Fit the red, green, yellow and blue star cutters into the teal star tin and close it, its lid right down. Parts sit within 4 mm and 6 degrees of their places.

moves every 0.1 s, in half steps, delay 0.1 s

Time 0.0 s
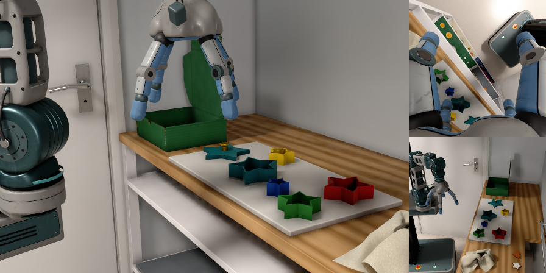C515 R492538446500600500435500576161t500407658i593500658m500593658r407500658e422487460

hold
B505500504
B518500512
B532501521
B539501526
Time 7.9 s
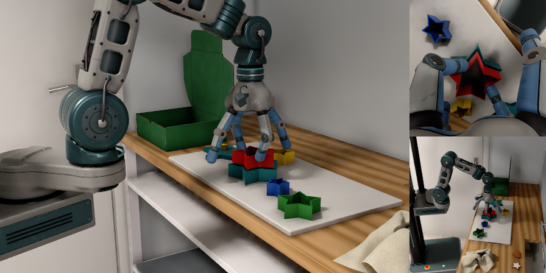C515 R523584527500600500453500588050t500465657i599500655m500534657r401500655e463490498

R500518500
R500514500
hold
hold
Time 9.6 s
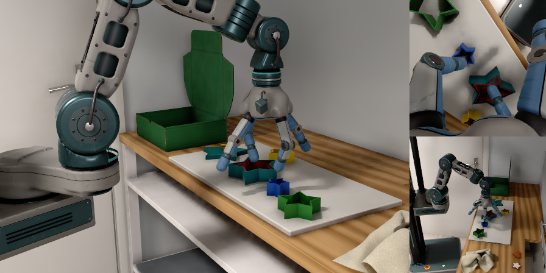C515 R532583504500600500444500583061t500460658i619500642m500540658r381500642e467492489

R538500415498490499500i505500496r495500496
R537502417498490499500
R532502423500490497500
R529506434501490498500
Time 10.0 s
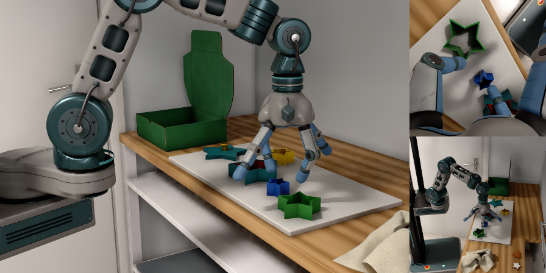C515 R540584487500600500437500578061t500460658i624500638m500540658r376500638e472495482

R520512452500492500500
R513518470498494499500
R507512485498496499500
hold
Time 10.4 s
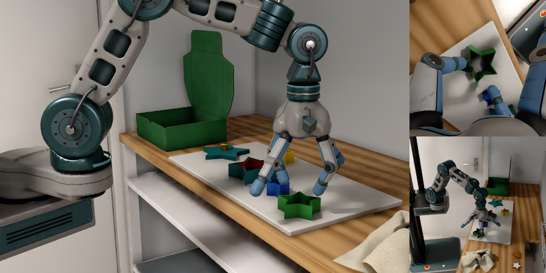C515 R543586480500600500434500575061t500460658i624500638m500540658r376500638e475497479

hold
hold
R500514503t500506500m500494500
R502528504
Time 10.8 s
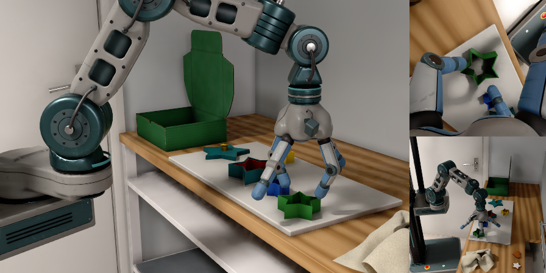C515 R543587480500600500433500575058t500461658i624500638m500539658r376500638e475497479

R502528504t500506500m500494500
R502520501t500506500m500494500
R500510500t500506500m500494500
Rt500506500m500494500
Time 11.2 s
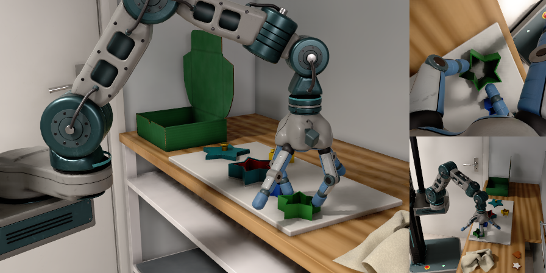C515 R543592480500600500433500575045t500469658i624500638m500532658r376500638e477498480

R500500500t500502499m500497499
R500498500t500505497i498500502m500492496r502500502
R500484500t500508496i495500505m500487494r505500505
R500468500i493500506m500486494r507500506
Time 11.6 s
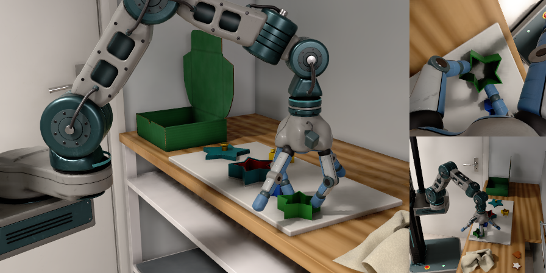C515 R543590480500600500433500575041t500471657i621500641m500531657r379500641e476498480

R498456503500504500500i493500506r507500506
R497452508500510500500i493500505m500487495r507500505
R492460524500520500500i493500505r507500505
R487474543500528500500i493500505r507500505
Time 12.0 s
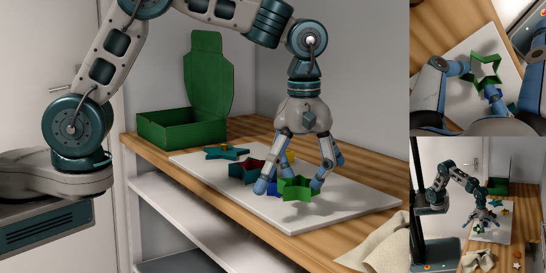C515 R542582482500600500439500580041t500471657i614500647m500530657r386500647e473496481

R481490564500532500500i493500505r507500505
R476496573500534500500i493500505r507500505
R474500579499534502500
R473500580500532503500i498500501r502500501e488494529
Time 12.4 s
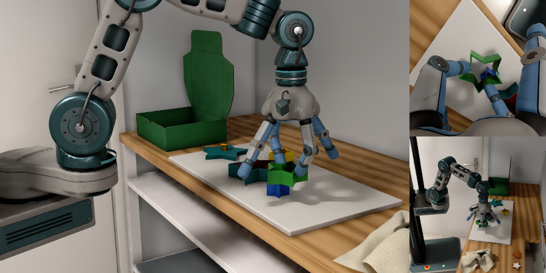C515 R537580499500600499463501593041t500471657i606500652m500530657r394500652e469493488

R473500580502532501500i502500498r498500499e488494526
R473500578502534501500e488494529
R476500580500534500500i498500501r500500499e490494533
R477502578500532500500i494500503r499500499
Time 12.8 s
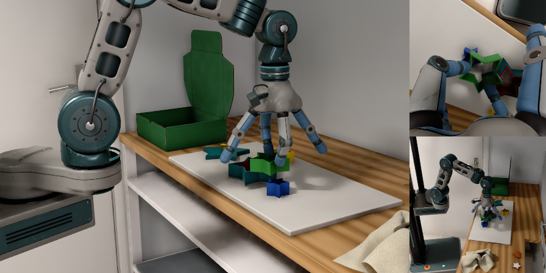C515 R532580513500600500484500599041t500471657i607500651m500530657r393500651e467492494

R478500571500532500500i493500504r501500500
R478502561502532501500r505500503
R486508545502530501500i496500502
R491510528502526501500
